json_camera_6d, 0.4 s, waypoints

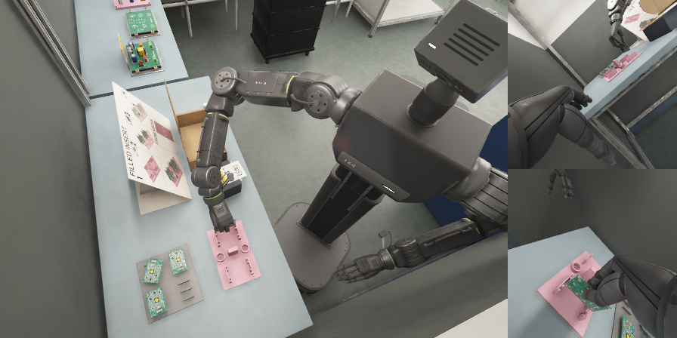R -93 187 918, -5 55 84, 48 74 -46, 0, tips 13 32 104, 18 42 105, 3 42 104, -11 40 102, -23 40 92. L 312 337 912, -51 53 68, 81 3 59, 81, tips 13 10 103, 18 -89 104, 3 -90 105, -11 -90 102, -24 -88 86. Base. Camera 1839, 7 -50 -86
{"right": {"position": [-0.093, 0.187, 0.918], "rotation": [0.874, -0.383, 0.299, 0.484, 0.744, -0.461], "gripper": 0.000, "thumb": [0.013, 0.032, 0.104], "index": [0.018, 0.042, 0.105], "middle": [0.003, 0.042, 0.104], "ring": [-0.011, 0.040, 0.102], "little": [-0.023, 0.040, 0.092]}, "left": {"position": [0.312, 0.337, 0.912], "rotation": [-0.293, -0.849, 0.439, 0.808, 0.025, 0.588], "gripper": 0.081, "thumb": [0.013, 0.010, 0.103], "index": [0.018, -0.089, 0.104], "middle": [0.003, -0.090, 0.105], "ring": [-0.011, -0.090, 0.102], "little": [-0.024, -0.088, 0.086]}, "base": [0.000, 0.000, 0.000]}

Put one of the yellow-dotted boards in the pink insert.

{"right": {"position": [-0.093, 0.190, 0.921], "rotation": [0.882, -0.374, 0.285, 0.467, 0.771, -0.433], "gripper": 0.000, "thumb": [0.014, 0.046, 0.099], "index": [0.017, 0.037, 0.103], "middle": [0.003, 0.041, 0.104], "ring": [-0.010, 0.038, 0.101], "little": [-0.023, 0.041, 0.092]}, "left": {"position": [0.313, 0.337, 0.913], "rotation": [-0.293, -0.850, 0.438, 0.808, 0.025, 0.589], "gripper": 0.081, "thumb": [0.013, 0.010, 0.103], "index": [0.018, -0.089, 0.104], "middle": [0.003, -0.090, 0.105], "ring": [-0.011, -0.090, 0.102], "little": [-0.024, -0.088, 0.086]}, "base": [0.000, 0.000, 0.000]}
